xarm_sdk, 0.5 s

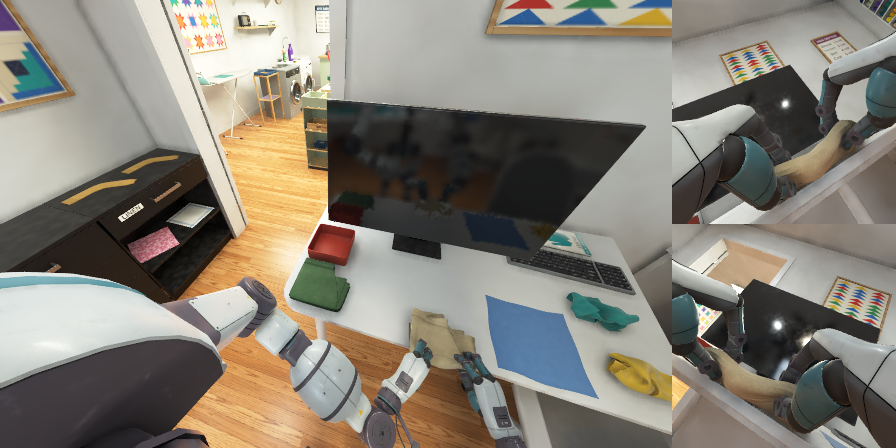R 452 -219 306, 74 42 -53, 46 26 85, 3, tips 24 51 151, 30 74 155, 6 73 154. L 437 -106 305, 82 -20 -53, -52 13 -85, 4, tips 23 -43 154, 32 -67 155, 7 -67 156. Base. Head 25 43. Camera 100 35 1080, 66 31 -68, 43 -90 0
right.set_servo_cartesian([452.1, -219.1, 306.4, 121.9, -0.2, 119.4])
right.set_gripper_position(19)
right.move_thumb(24.1, 50.6, 150.8)
right.move_index(29.8, 74.5, 154.9)
right.move_middle(5.7, 72.9, 153.9)
left.set_servo_cartesian([436.8, -105.9, 304.8, -122.2, 0.2, -104.2])
left.set_gripper_position(26)
left.move_thumb(22.7, -42.8, 153.6)
left.move_index(31.8, -66.7, 155.3)
left.move_middle(7.2, -66.8, 155.6)
base.move(0.0, 0.0, 0.0)
head.move(25.3, 42.8)

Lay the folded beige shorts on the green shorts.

right.set_servo_cartesian([476.4, -212.0, 366.9, 119.9, -0.1, 119.4])
right.set_gripper_position(0)
right.move_thumb(25.6, 77.4, 138.7)
right.move_index(29.1, 50.4, 144.9)
right.move_middle(6.7, 63.6, 149.8)
left.set_servo_cartesian([462.5, -98.0, 365.6, -120.3, 0.3, -104.2])
left.set_gripper_position(0)
left.move_thumb(25.8, -79.7, 137.6)
left.move_index(28.9, -42.4, 144.1)
left.move_middle(7.1, -52.5, 148.3)
base.move(0.0, 0.1, 0.0)
